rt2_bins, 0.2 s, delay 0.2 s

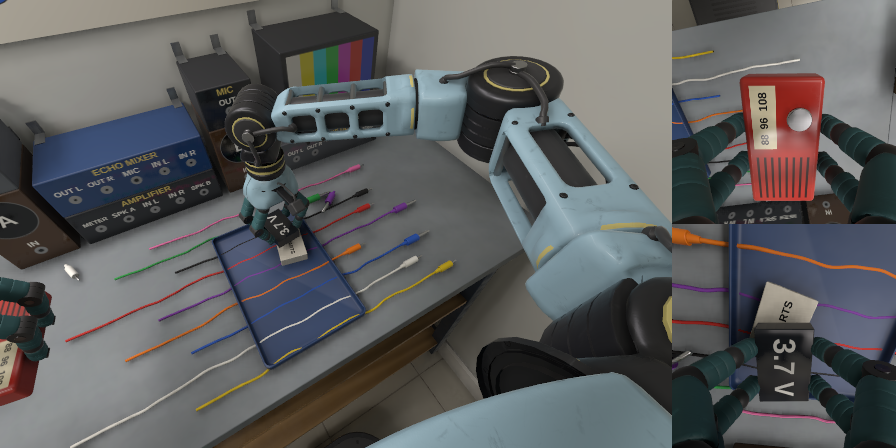R 503 -136 55, 0 0 -100, -16 99 0, 39, tips 19 -27 130, 19 28 131, -19 27 131, -19 -27 131. L 387 199 186, 0 0 -100, 17 99 0, 52, tips 19 33 130, 19 -35 131, -19 -35 131, -19 34 131. Base. Head -30 50. Camera 121 -38 511, 56 -32 -77, -50 -87 0

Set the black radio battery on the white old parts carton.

0 124 127 128 129 129 111 201 128 128 128 128 128 128 128 128 128 128 128 128 128 128 128 128 128 128 171 128 128 128 128 128 128 128 128 128 128 128 128 128 128 128 128 128
